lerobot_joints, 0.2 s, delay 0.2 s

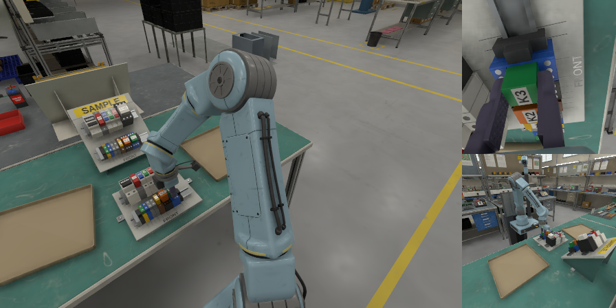R joints 34 34 42 119 -49 47 -70, 495 -20 69, 1 -1 -100, -100 0 -1, 27. Torso joints 518. Base. Camera 4 131 653, 58 -48 -66, -63 -77 0
{"j1.pos": 34.0, "j2.pos": 34.4, "j3.pos": 41.9, "j4.pos": 118.6, "j5.pos": -48.9, "j6.pos": 46.8, "j7.pos": -70.1, "grip.pos": 37, "t1.pos": 517.9, "forward.pos": 0.0, "left.pos": 0.0, "turn_left.pos": 0.0}

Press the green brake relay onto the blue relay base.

{"j1.pos": 34.3, "j2.pos": 34.5, "j3.pos": 42.1, "j4.pos": 118.6, "j5.pos": -48.6, "j6.pos": 46.8, "j7.pos": -70.4, "grip.pos": 51, "t1.pos": 517.7, "forward.pos": 0.0, "left.pos": 0.2, "turn_left.pos": 0.0}
